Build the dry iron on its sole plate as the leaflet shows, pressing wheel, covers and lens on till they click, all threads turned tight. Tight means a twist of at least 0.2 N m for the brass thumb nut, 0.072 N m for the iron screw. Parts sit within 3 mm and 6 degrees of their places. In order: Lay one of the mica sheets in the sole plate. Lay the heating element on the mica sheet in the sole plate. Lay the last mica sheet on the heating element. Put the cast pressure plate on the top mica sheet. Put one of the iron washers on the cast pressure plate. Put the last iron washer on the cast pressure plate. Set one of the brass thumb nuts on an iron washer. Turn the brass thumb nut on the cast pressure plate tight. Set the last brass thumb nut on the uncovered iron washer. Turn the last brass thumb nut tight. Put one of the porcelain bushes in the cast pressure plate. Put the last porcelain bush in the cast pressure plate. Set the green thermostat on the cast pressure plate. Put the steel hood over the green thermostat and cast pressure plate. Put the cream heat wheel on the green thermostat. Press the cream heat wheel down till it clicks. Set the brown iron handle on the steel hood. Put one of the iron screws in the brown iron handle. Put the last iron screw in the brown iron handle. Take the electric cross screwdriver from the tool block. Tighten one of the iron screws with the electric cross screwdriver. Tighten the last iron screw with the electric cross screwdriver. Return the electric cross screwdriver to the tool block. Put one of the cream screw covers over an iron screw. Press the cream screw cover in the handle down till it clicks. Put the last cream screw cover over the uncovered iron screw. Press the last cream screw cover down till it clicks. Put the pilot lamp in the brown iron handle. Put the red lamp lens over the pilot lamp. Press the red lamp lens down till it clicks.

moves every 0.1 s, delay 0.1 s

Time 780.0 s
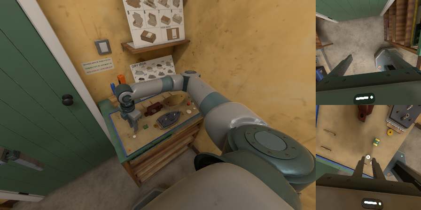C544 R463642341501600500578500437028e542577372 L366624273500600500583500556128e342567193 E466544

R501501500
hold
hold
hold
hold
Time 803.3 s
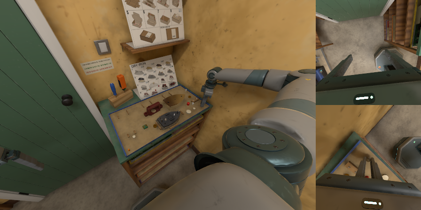C544 R585645398500600500466500406017e633555331 L366624274500600500583500556128e340567193 E466544

R436481470500470500500
R423493464500464500500
R419497462500462500500e474513532
R418498461500462500500e467513537
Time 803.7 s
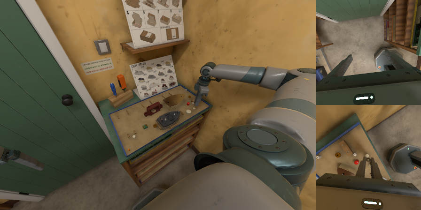C544 R567637390500600500495500400017e630556334 L366624274500600500583500556128e340567193 E466544

R421498462500463500500
R428498466500466500500
R440499471499471500500
R457501479499479501500
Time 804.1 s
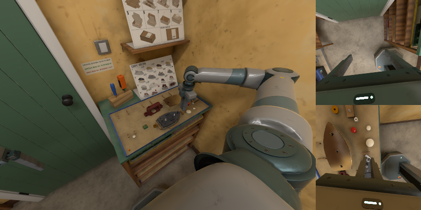C544 R541637378501600501537500407017e619561346 L366624274500600500583500556128e341567193 E466544

R473502486499487501500
R486502492
hold
hold
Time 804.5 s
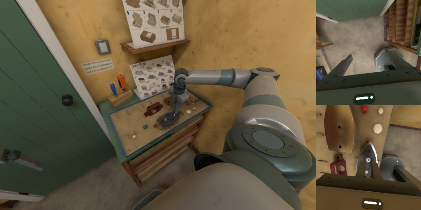C544 R529638372500600500554500416017e612564352 L366624273500600500583500556128e341567193 E466544

hold
hold
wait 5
R501504499
R501508499
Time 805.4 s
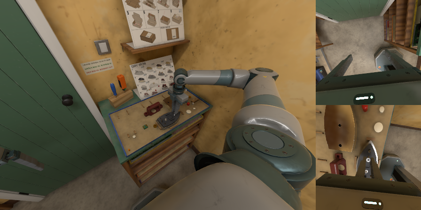C544 R528638372500600500555500416017e611564352 L366624273500600500583500556128e341567193 E466544

R501510499
R501508500
R501505500
R500503499
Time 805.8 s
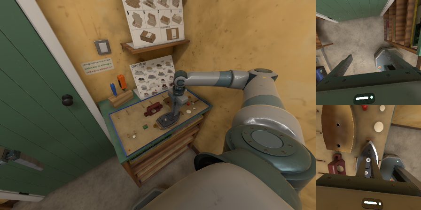C544 R529641372500600500555500416017e611565352 L366624273500600500583500556128e341567193 E466544

R500503499
R500503499
R500503499
R500503499
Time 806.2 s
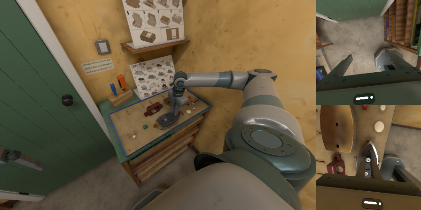C544 R529642372500600500555500416017e611565352 L366624273500600500583500556128e341567193 E466544

hold
hold
R501499499
hold
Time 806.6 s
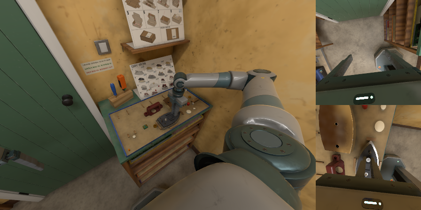C544 R529643372500600500555500416017e611566352 L366624273500600500583500556128e341567193 E466544

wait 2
R500503499
R500507499
R500509499
R501507499500500500505
hold
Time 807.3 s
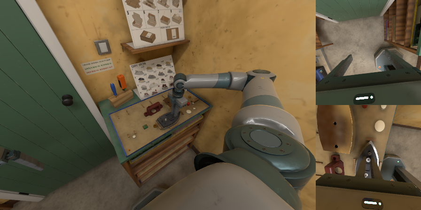C544 R529645372500600500555500416017e611566352 L366624273500600500583500556128e341567193 E466544

R500501499
hold
hold
R500488499
R497477497501500500514
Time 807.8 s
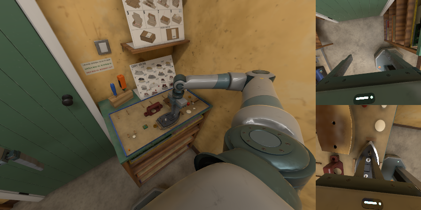C544 R529646372500600500555500416022e611567353 L366624273500600500583500556128e341567193 E466544

R484472489
R468476480
R450485470e456506528
R439492464
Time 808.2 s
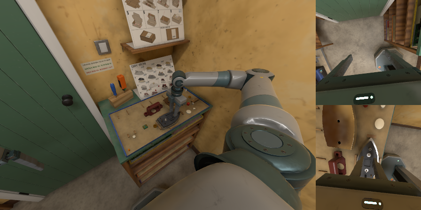C544 R524639370500600501555501416036e608566355 L366624274500600500583500556128e341567193 E466544

R434497461
R437500462
R450507469
R466514478
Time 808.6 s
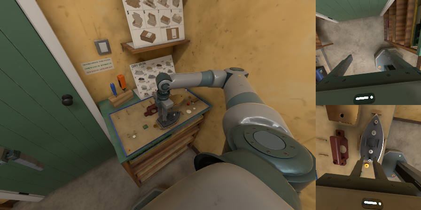C544 R504637358500600501555500416036e588570365 L366624273500600500583500556128e341567193 E466544

R483518488
R493517494
R499511498
hold
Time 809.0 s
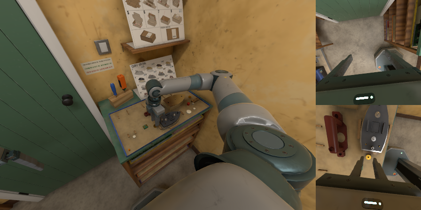C544 R495642353501600501555500416036e578574368 L366624273500600500583500556128e341567193 E466544

hold
hold
hold
hold
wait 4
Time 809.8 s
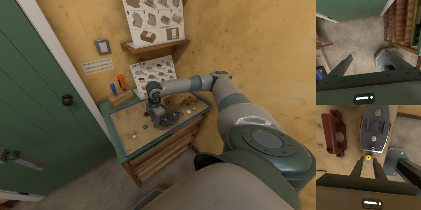C544 R495644352500600500555500416036e578575368 L366624273500600500583500556128e341567193 E466544

R501508499
R501516499
R501520499
R500517499
R501514499
